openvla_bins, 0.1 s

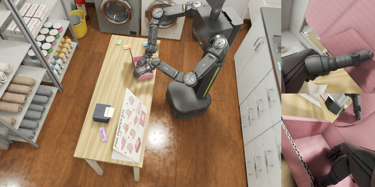R 16 -214 1805, -1 52 85, -81 50 -31, 59, tips 13 5 105, 17 75 106, 3 78 105, -11 79 102, -23 80 90. L -48 -132 1629, -50 63 59, 76 -2 65, 22, tips 92 1 62, 17 -35 54, 4 -33 54, -8 -31 49, -18 -32 45. Base. Camera 1448, 1 -52 -86

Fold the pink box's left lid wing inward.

128 128 128 128 128 128 201 128 128 128 128 128 128 128 128 128 128 128 128 128 128 128 128 128 128 128 128 128 69 128 128 128 128 128 128 128 128 128 128 128 128 128 128 128 128 128 128
